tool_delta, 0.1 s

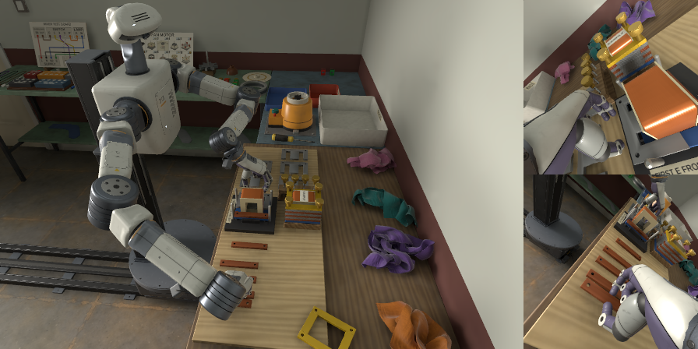R -91 766 454, -1 100 -3, 11 3 99, 6, tips 21 32 106, 19 62 108, 6 45 63, -10 43 55, -22 42 51. L -31 744 889, 0 100 -1, -100 0 -2, 43, tips 15 -18 124, 24 -76 125, 6 -76 125, -10 -40 66, -21 -39 59. Base. Camera 807, -1 61 79, 100 2 0

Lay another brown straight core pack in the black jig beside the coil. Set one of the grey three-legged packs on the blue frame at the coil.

R498550479510500499494t500517490i503483488m500500500r500500500l501499501 L467497496501500501499t500500500i500501500m500500500r500500499l500500500 B500500500
